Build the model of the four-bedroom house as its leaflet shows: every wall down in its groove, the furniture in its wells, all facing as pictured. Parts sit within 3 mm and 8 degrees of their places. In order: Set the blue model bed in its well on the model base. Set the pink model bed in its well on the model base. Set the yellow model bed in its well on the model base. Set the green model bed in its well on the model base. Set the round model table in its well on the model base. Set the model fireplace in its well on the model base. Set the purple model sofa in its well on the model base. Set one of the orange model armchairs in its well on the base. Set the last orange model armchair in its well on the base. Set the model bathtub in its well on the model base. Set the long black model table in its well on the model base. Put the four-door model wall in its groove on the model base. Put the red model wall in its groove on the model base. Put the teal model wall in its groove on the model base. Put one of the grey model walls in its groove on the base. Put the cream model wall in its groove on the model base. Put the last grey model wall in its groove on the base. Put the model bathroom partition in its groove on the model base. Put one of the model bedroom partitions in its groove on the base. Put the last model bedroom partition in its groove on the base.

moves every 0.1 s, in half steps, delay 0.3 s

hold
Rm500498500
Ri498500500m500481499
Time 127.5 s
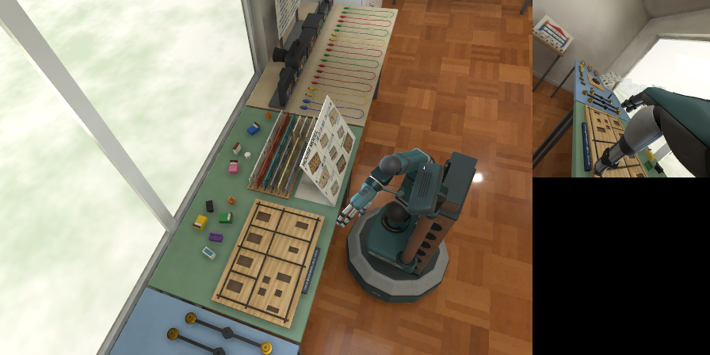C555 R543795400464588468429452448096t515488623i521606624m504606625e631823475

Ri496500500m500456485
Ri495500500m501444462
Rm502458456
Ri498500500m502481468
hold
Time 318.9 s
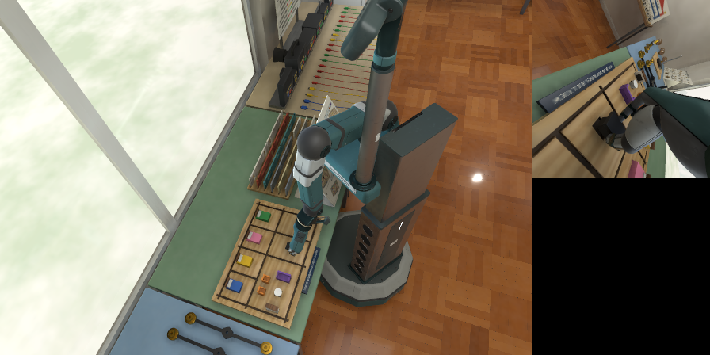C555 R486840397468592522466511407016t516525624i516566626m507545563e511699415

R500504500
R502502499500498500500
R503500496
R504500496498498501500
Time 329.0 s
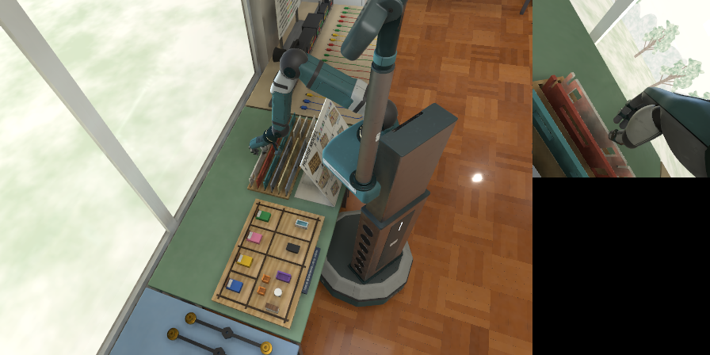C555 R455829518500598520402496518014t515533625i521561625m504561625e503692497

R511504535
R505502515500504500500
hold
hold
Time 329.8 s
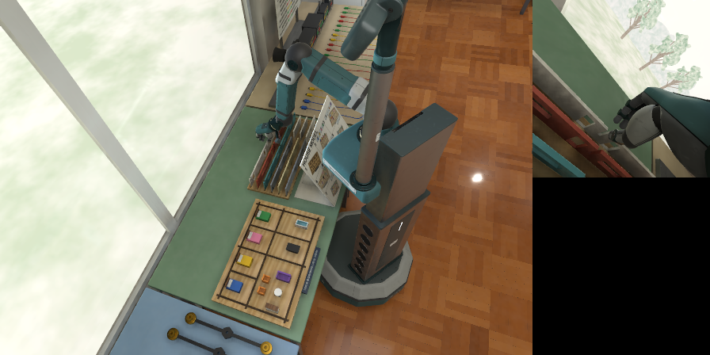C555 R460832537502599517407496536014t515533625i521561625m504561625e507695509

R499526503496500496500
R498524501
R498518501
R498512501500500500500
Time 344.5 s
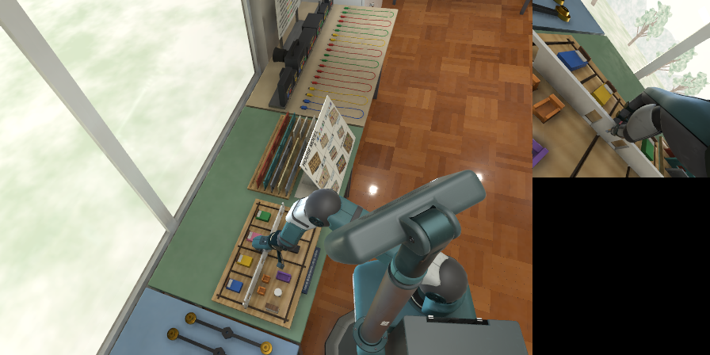C555 R458836394502599515406497533000t515541624i522555626m504555626e513703363

Rt500493499i500508499m500508499
Rt500492499
Rt500495500i499502500m500502500
Rt500499500
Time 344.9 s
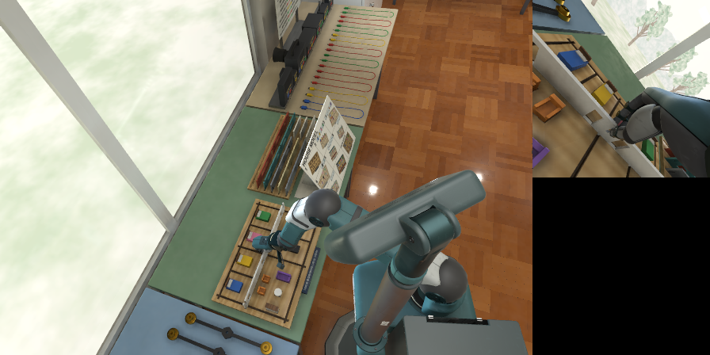C555 R458837394502599515406497533005t515538625i522558626m504557626e513703363

hold
hold
R500480500
R499460497
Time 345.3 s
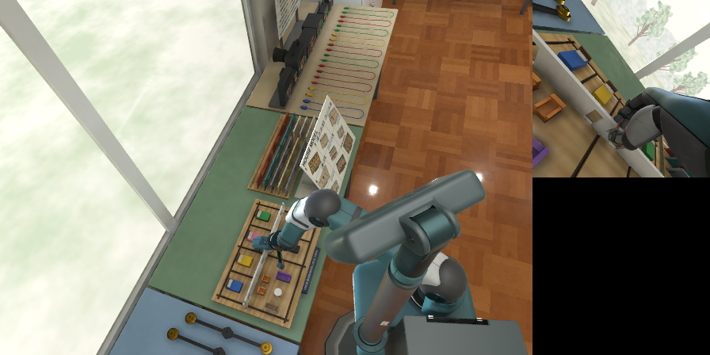C555 R458837394502599515406497533016t515531624i521562626m504562626e513703363

R494452480496500503500
R488456459494502504500
R483466448491502505500
R482478445491500505500
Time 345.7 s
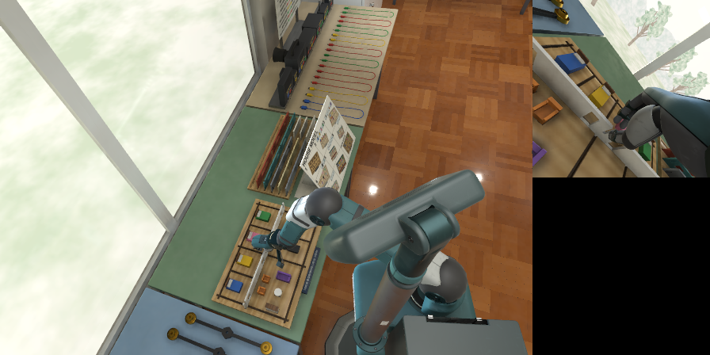C555 R458832394502599515406497533014t515532624i521562626m504562626e514699363

R486486456492500503500
R488490468495500502500
R492496483
hold
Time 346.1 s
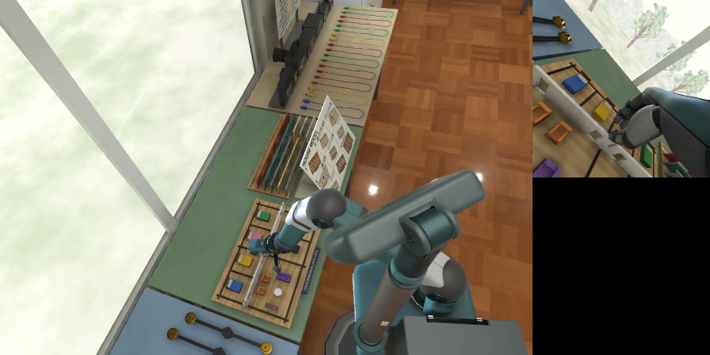C555 R454825384499599510406496534014t515532624i521562626m504562626e514693357

hold
R501500498
hold
B504500500
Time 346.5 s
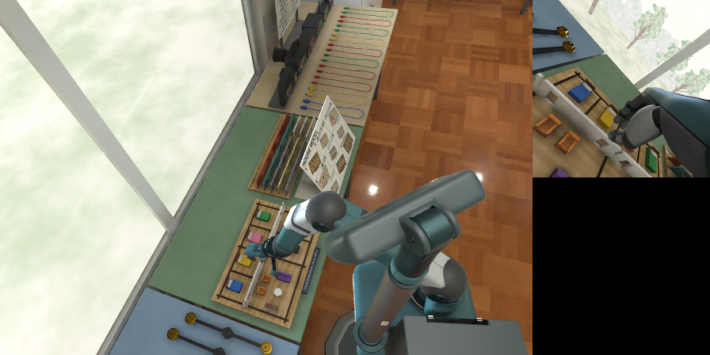C555 R453824380498600508406496534014t515532624i521562626m504562626e514692354

B510500500
B518500500
B525500500
B532500499
B538500499
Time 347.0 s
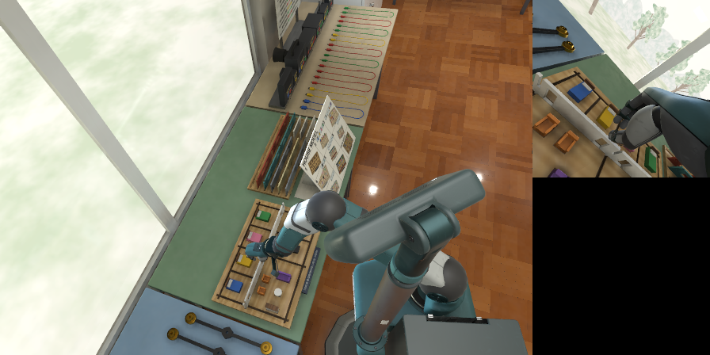C555 R453824381498600508406496534014t515532624i521562626m504562626e514692356

B545500499
B551500499
B556500499
B561500499
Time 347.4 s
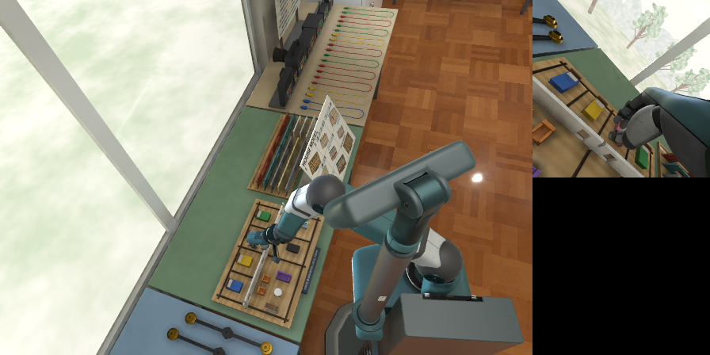C555 R454824394498600508406496534014t515532624i521562626m504562626e515692369

B565500500
B568500500
B570500499
B572500499
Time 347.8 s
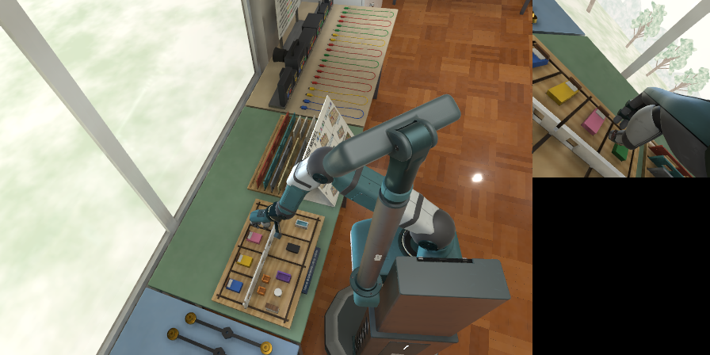C555 R456824418498600508406496535014t515532624i521562626m504562626e518692393

B574500499
B574500499
B573500499
B571500499
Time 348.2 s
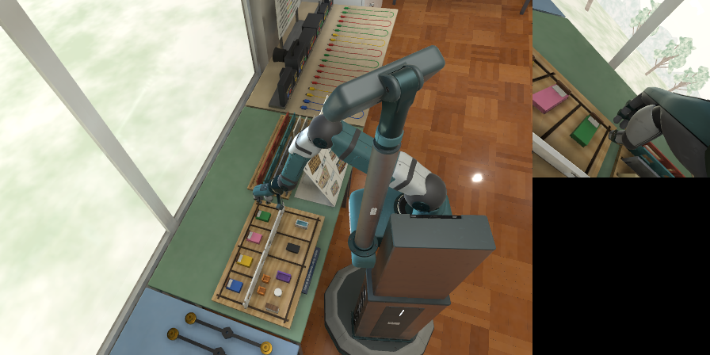C555 R459824448498600508406496535014t515532624i521562626m504562626e520692423

B570500499
B567500499
B563500499
B559500499
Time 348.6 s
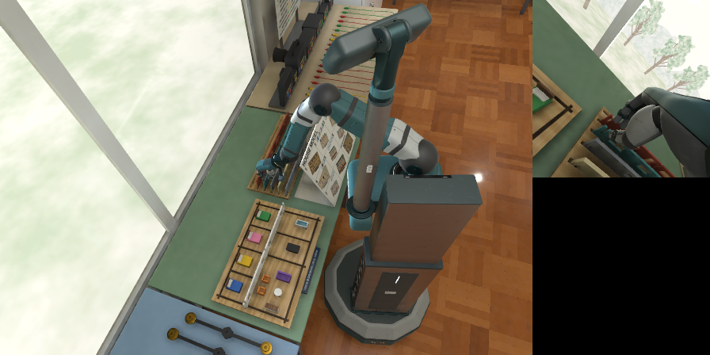C555 R462824479498600508406496535014t515532624i521562626m504562626e523692454

B554500499
B548500500
B542500500
B536500500
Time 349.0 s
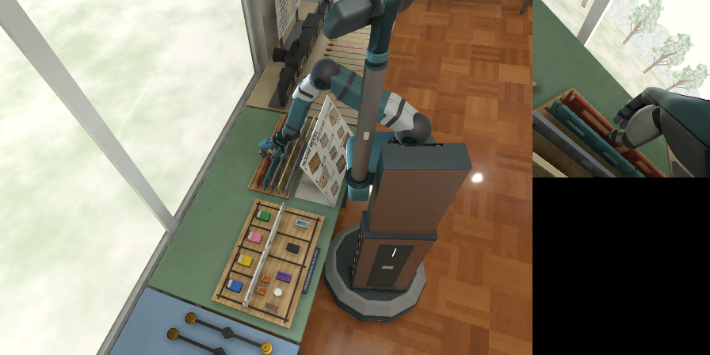C555 R465824507498600508406496535014t515532624i521562626m504562626e526692482

B530500500
B523500500
B516500499
B508500500
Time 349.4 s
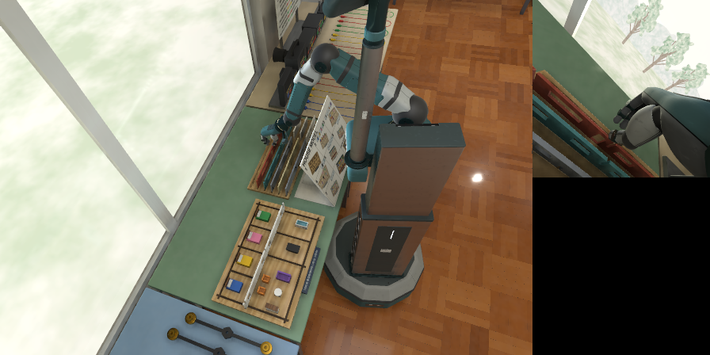C555 R467824526498600508407496535014t515532624i521562626m504562626e528692500

hold
hold
hold
hold
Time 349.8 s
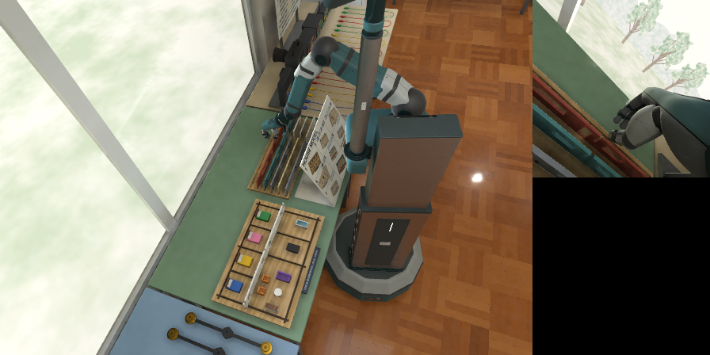C555 R468824534498600507407496535014t515532624i521562626m504562626e529692508

hold
hold
R500518504
R502536510500502500500
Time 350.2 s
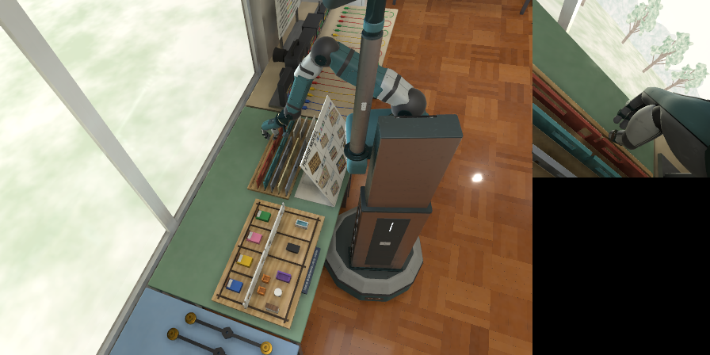C555 R468824533498600508407496535014t515532624i521562626m504562626e529692507

R502538510
R503528508500502500500
R502516505
hold
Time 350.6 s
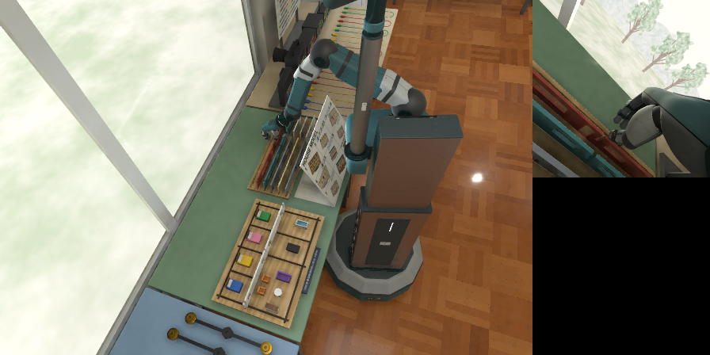C555 R468828534499600508407496536014t515532624i521562626m504562626e528695508

hold
hold
hold
R501514498499500497500
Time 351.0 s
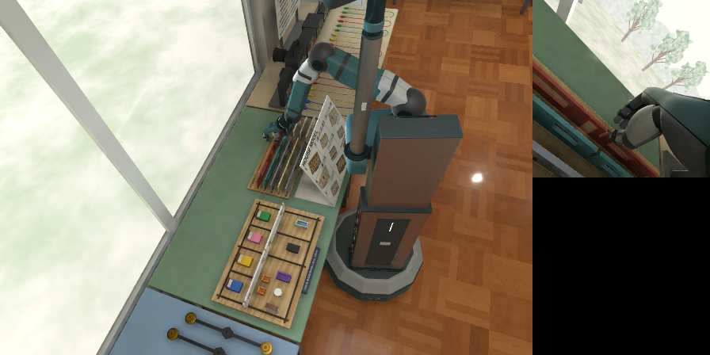C555 R468832535499600508407496537014t515532624i521562626m504562626e527699510

R501530494
R500534496499500497500
R501528498
R503516499
R500504500500500500500
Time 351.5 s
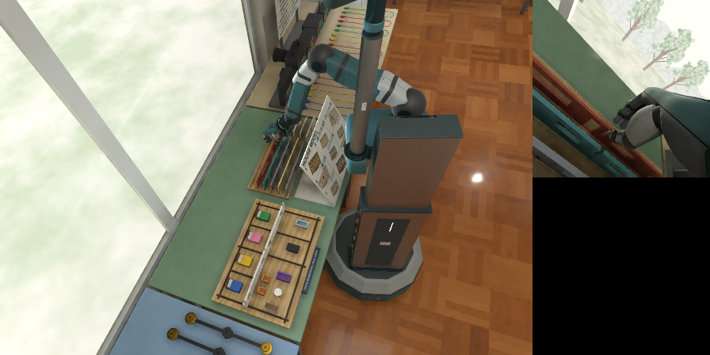C555 R469835535500600507407497536014t515532624i521562626m504562626e526701510

hold
hold
Rt500504501i500494500m500494500
Rt500504501
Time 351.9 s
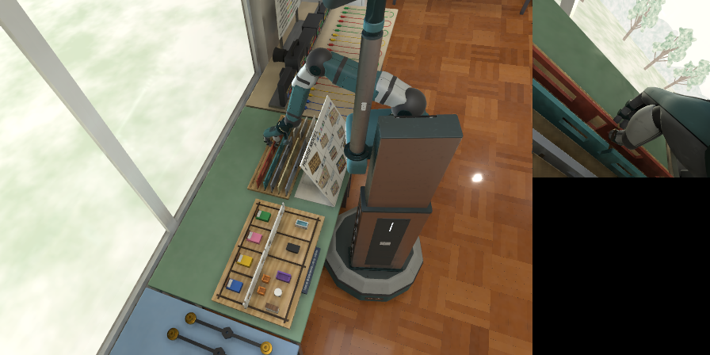C555 R469839534501600507407498536014t515532624i521562626m504562626e525704510

Rt500505500i500493500m500494500
Rt500507499i500493499m500494499
Rt500507499m500494499
Rt500506498i500496498m500498499
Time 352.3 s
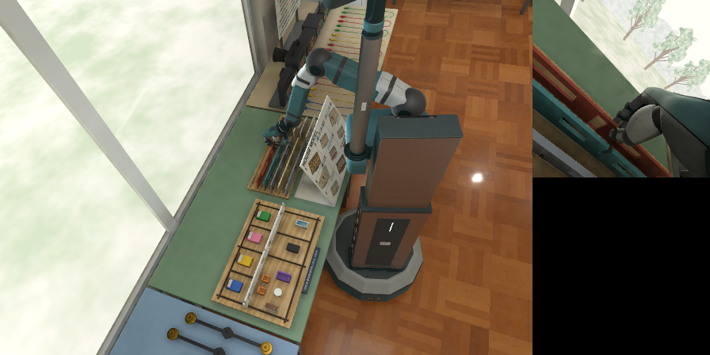C555 R469839534501600506407498536007t515535625i521557626m504557626e525704510

Rt502515494i499491496m501496497
Rt503523490i499486494m501494496
Rt503524490i499485494m501493496
Rt504522490i498485493
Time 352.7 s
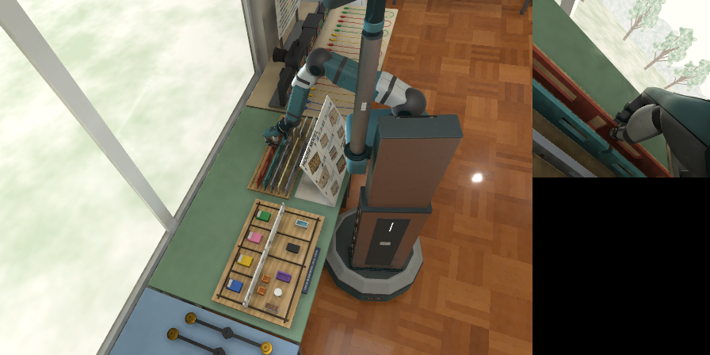C555 R469839534501600506407498536002t515537625i521554626m504554626e525704510

hold
Ri498488494
Rt504522491i501488495
hold
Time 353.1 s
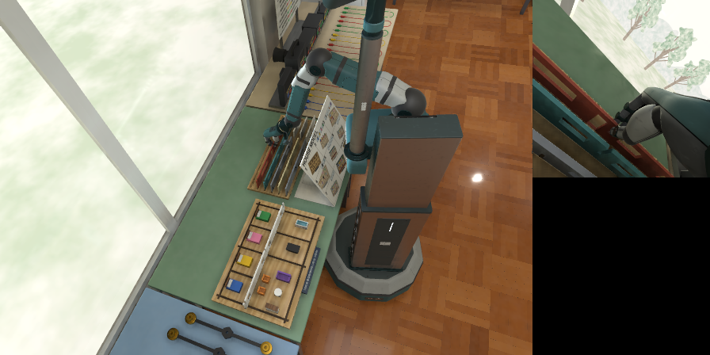C555 R468839534501600506407498536000t515539624i520553625m504554625e525704510

Rm500492496
hold
hold
hold
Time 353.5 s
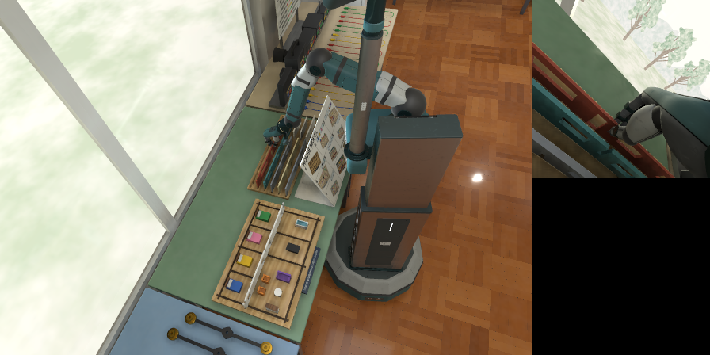C555 R468839534501600506407498536000t516539624i521554625m505554625e525704510

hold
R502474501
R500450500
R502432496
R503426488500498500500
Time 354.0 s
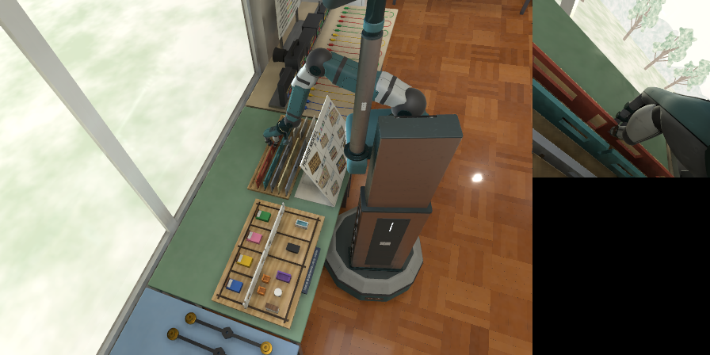C555 R469839534501600506407498536000t516539624i522554625m504554625e525704510

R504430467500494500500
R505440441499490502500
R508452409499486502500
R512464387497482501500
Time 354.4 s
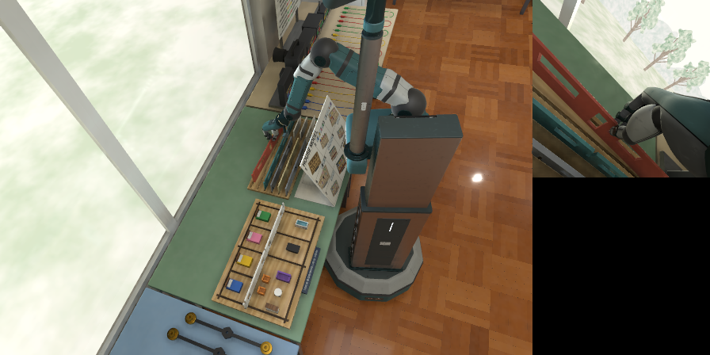C555 R469824533500600507406498535000t517540624i522554626m504554625e528693508

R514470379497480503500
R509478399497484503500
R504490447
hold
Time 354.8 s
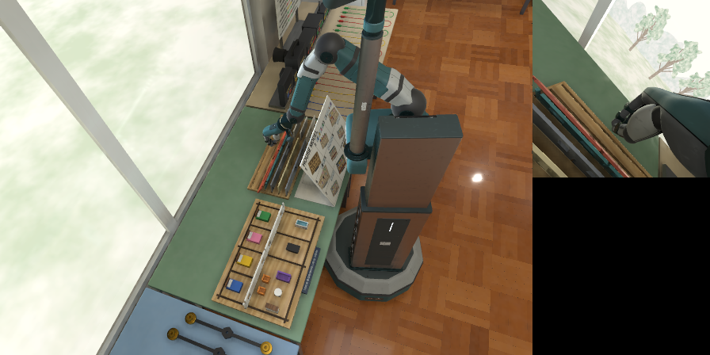C555 R471815513498600506403496525000t516545622i522553625m504549622e531682498

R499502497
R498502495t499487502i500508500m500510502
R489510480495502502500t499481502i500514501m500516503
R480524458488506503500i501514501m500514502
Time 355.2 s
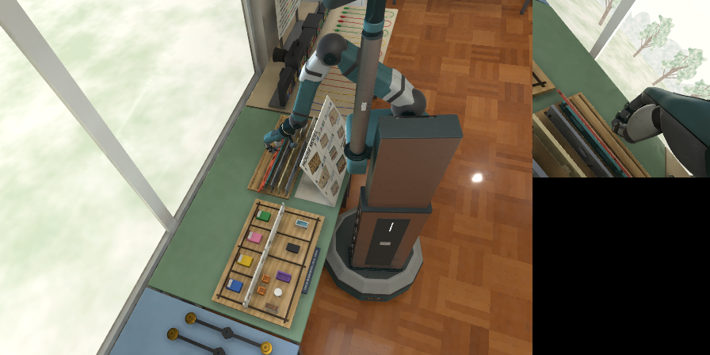C555 R472812503497600505402496520000t516545622i522553625m504549622e532678491

R468538435481508502500t499489501i500509501m500510502
R459546417479510503500m500504500
R456550409476510504500t500499500i499499499
R459550411477512503500i499499499m500501500
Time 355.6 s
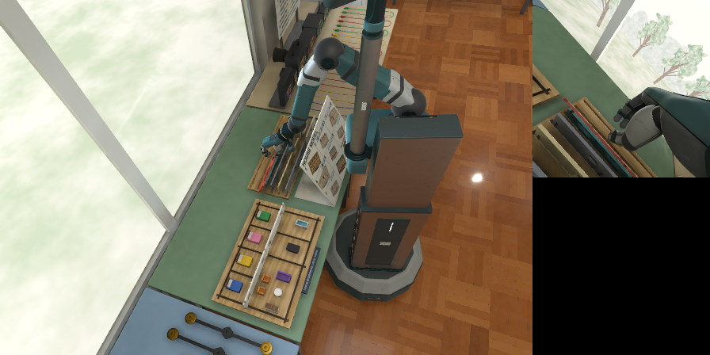C555 R469816497495600499403496523021t515529624i522566626m504563625e530681489

R465542422479510502500
R472532437482508501500
R480524453487506500500
R485516469492504503500
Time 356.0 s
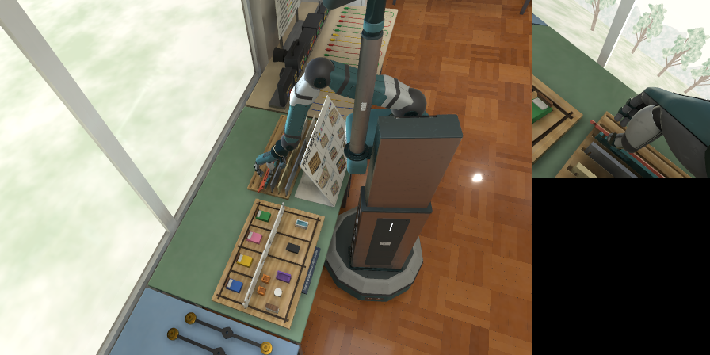C555 R459827478493598482405499531024t515527624i521566625m504566625e522692481

R493508486497502503500
R498500495
hold
hold
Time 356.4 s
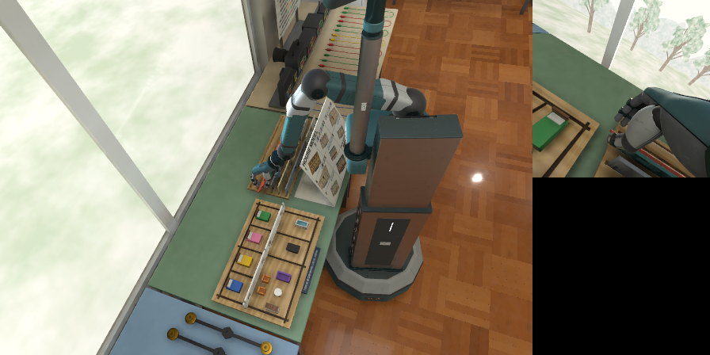C555 R455831469492596475406501535024t515527624i521566625m504566625e519698476

hold
R500506509
R499512517501502498500
R499516517
R499518511
R500518504
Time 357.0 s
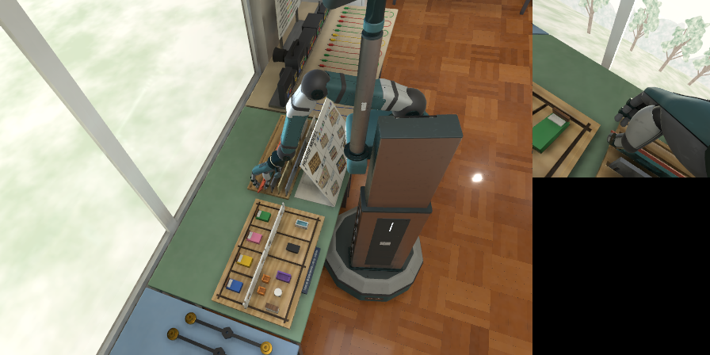C555 R455832470491596475406500535024t515527624i521566625m504566625e518699476

R501518503
R501516503
R499514502500500500500
R500510500
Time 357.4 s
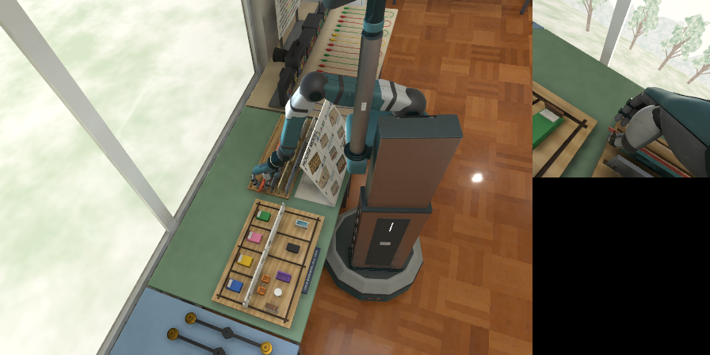C555 R455835472492597475407501536024t515527624i521566625m504566625e517702477

hold
hold
hold
Rt500504500i500496500m500495500
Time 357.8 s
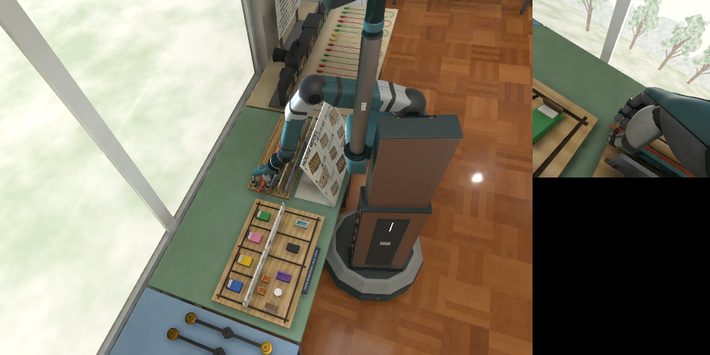C555 R455839472492597475407501536024t515527624i521566625m504566625e516705477

hold
Rt500504500i500496500m500495500
Rt500504500i500496500m500495500
Ri500496500m500495500
Rt500503500i500496500m500495500
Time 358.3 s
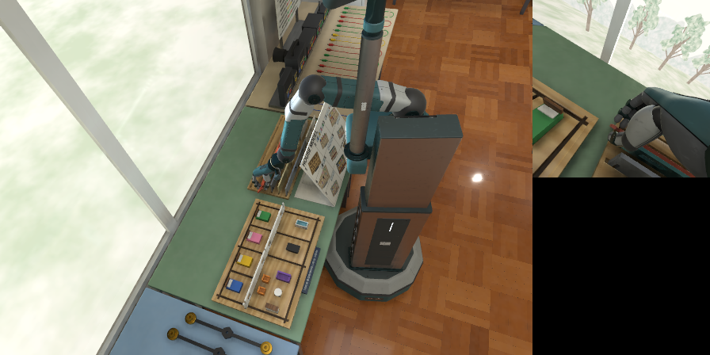C555 R455839472492597475407501536018t515530624i521563625m504562625e516705477

Rt500504500i500495500m500494500
Rt500499500i500495500m500500499
Ri500495500m500500499
Ri500495500
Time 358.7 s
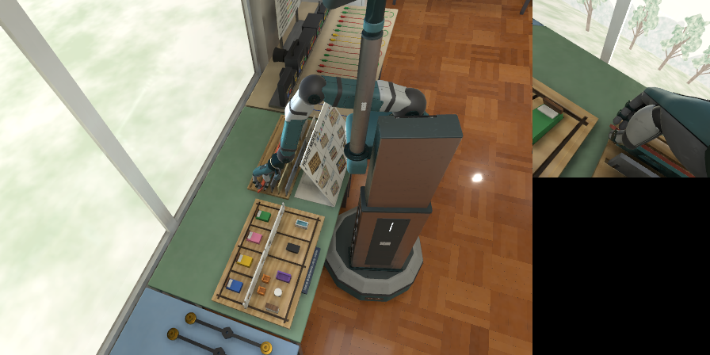C555 R455838472492597475407501536011t515533624i521558625m504558626e516705477

Rt500504499i500499499m500497499
Rt501508498i500497498m500496499
Rt501511497i500496497m500496498
Ri500495498m500496498
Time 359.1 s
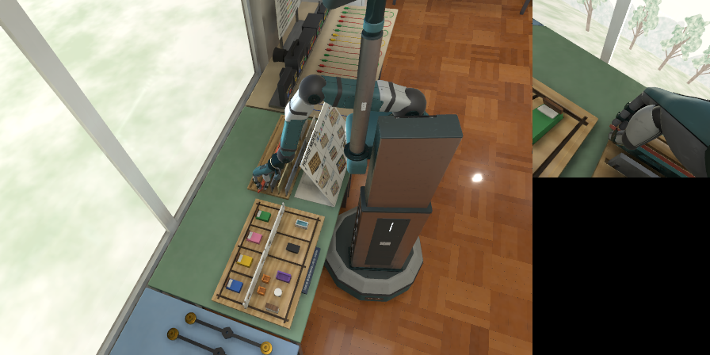C555 R455838472492597475407501536009t515532624i521554626m504558625e516705477

Rt501509498m500495498
Ri499497499
hold
hold
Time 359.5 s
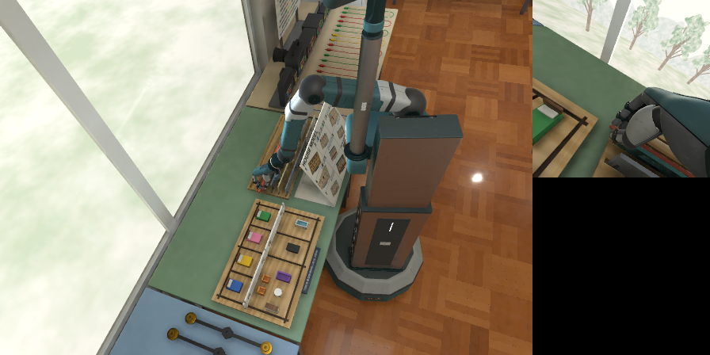C555 R455838472492597476407501536006t515534624i521553624m504557625e516705477

R495500502
R489496504
R487496505
R486496507t502506498m500497499
R491498505500500500500t502504499i500498500m500498500
hold
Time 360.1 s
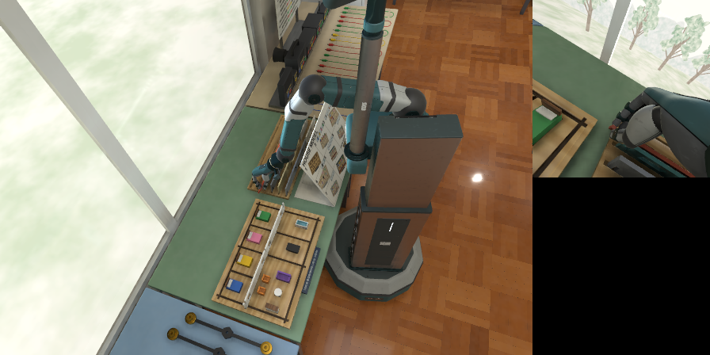C555 R454838473492597476407501536004t514535624i520553624m504556625e516705477

hold
R500500500
Rt501506499i500496499m500497499
R495500502
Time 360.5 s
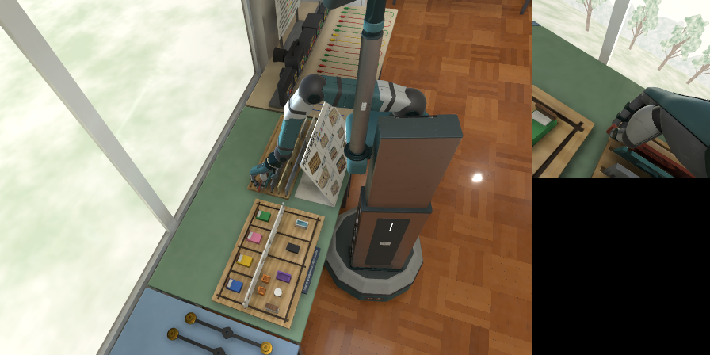C555 R452837473492597476407501536004t515535624i521553625m504555625e516705478

R489498504
R487500505
R487500505502500501500
R491500505
hold
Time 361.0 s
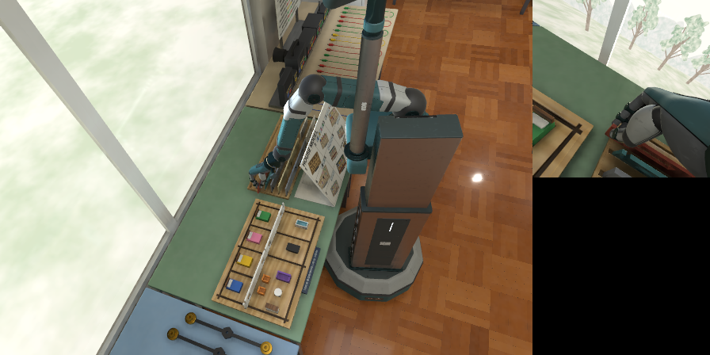C555 R450837474492597476407501536003t515536624i521553625m504554625e516705478

hold
hold
Rt501503499i500498499m500499499
Rt499500500i500499500m500499500
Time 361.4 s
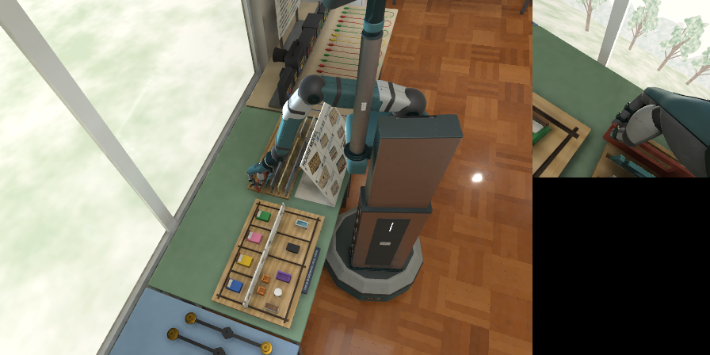C555 R448837475491597477407500536002t515536624i521553625m504554625e516706478

Rt500498500i500502500m500502500
Rt500496500i500504500m500505500
Rt500494500i500511501m500509500
Rt500496500i500508500m500507500
Rt500499500
hold
